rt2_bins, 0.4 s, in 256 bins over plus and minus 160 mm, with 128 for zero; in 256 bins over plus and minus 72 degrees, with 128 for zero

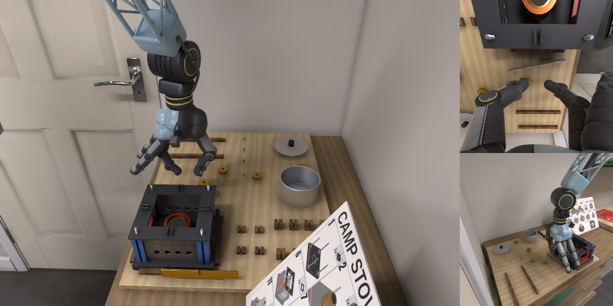R 580 203 106, 0 0 -100, -99 17 0, 30, tips 0 -27 176, 30 122 159, 0 26 178, -30 124 157. Base. Camera 646 -483 634, 5 81 -58, 100 -7 -2

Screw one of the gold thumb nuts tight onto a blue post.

0 128 128 128 128 128 128 186 128 127 128 128 128 128 128 129 128 128 128 128 128 128 128
